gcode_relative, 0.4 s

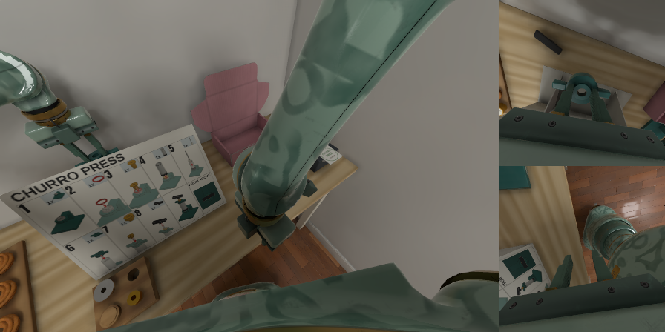R 251 -58 987, -1 0 -100, -90 -44 0, 36. L 536 362 1021, 0 0 -100, 50 -87 0, 31. Base. Camera 140 -14 1369, 61 -11 -78, -18 -98 0

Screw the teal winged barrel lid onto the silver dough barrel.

T1 G91 G1 X0.2 Y-0.3 Z-0.1
T2 G91 G1 X0.2 Y-0.3 Z0.0 A0.0 B0.0 C0.0 S21.2
M100 (base) 35.5 -81.0 -3.5
